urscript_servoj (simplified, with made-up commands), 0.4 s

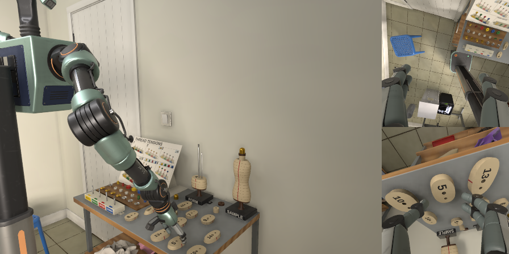R joints -48 46 89 34 -16 -57, 220 -509 42, 43 -7 -90, 36 93 10, 62, tips 0 -40 145, 12 39 147, -12 39 147. L joints 13 120 139 -60 77 -48, 313 326 548, 0 0 -100, 0 -100 0, 126, tips 0 75 145, 12 -74 147, -12 -74 147. Torso joints 925. Base. Camera -498 -995 591, 85 50 -16, 50 -87 -2
right: servoj([-0.8355, 0.8009, 1.5537, 0.5957, -0.2789, -0.9978])
right: rq_move(129)
right: set_thumb([0.000, -0.040, 0.145])
right: set_index([0.012, 0.039, 0.147])
right: set_middle([-0.012, 0.039, 0.147])
left: servoj([0.2194, 2.1024, 2.4211, -1.0428, 1.3416, -0.8429])
left: rq_move(0)
left: set_thumb([0.000, 0.075, 0.145])
left: set_index([0.012, -0.074, 0.147])
left: set_middle([-0.012, -0.074, 0.147])
set_torso([0.925])
set_base([0.000, 0.000, 0.0000])

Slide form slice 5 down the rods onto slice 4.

right: servoj([-0.7573, 0.7198, 1.4567, 0.7301, -0.2779, -1.2262])
right: rq_move(174)
right: set_thumb([0.000, -0.030, 0.146])
right: set_index([0.012, 0.030, 0.147])
right: set_middle([-0.012, 0.030, 0.147])
left: servoj([0.2168, 2.1095, 2.4210, -1.0395, 1.3351, -0.8453])
set_base([0.000, 0.000, 0.0001])
